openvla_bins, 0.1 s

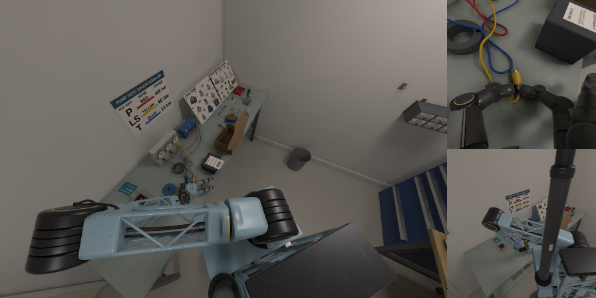R -203 237 1046, 11 -16 98, 99 -2 -11, 8, tips 0 -25 157, 30 123 159, 0 6 161, -30 124 158. Base. Camera 988, 0 -60 -80

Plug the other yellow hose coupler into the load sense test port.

128 128 128 128 128 128 0 128 132 127 128 126 129 128 126 125 128 127 129 128 128 128
